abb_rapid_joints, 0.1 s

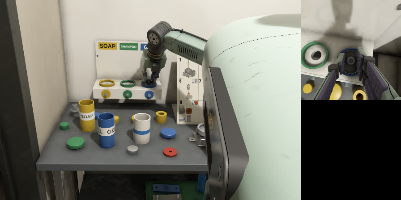R joints 4 102 -82 65 76 -77 -138, 892 357 148, 50 19 -84, 36 -93 0, 25. Torso joints 576. Camera -146 216 518, 90 11 -41, 14 -99 4
MoveAbsJ [3.8,102.3,-82.4,65.4,76.4,-77.4,-137.6], vmax, fine, tool0;
g_MoveTo 24.6;
Set_torso [575.8];

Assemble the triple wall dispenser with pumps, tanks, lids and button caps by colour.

MoveAbsJ [3.7,103.6,-81.2,65.6,77.0,-79.0,-137.5], vmax, fine, tool0;
g_MoveTo 24.7;
